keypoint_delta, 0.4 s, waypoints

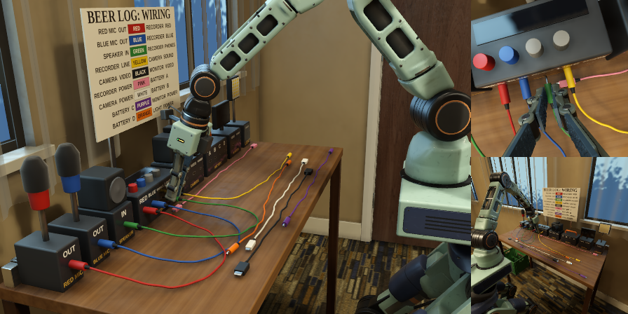R -160 413 1051, -32 94 13, 35 0 94, 11. Base. Camera 480, -1 30 95, 100 3 0

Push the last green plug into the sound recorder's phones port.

R490500503503501511497501492 B500500500
